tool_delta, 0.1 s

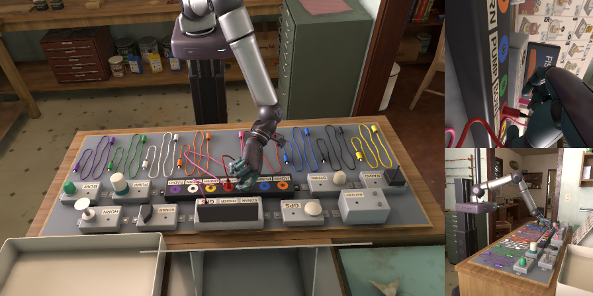R -17 743 652, -79 57 -23, 25 -4 -97, 32, tips 16 14 109, 16 79 110, 7 43 74, -10 41 66, -22 40 59. Base. Camera 1708, -4 68 73, 100 6 0

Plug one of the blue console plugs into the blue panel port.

R505494440504535505502t500499500i500501500m500500499r500500500l501499501 B500500500
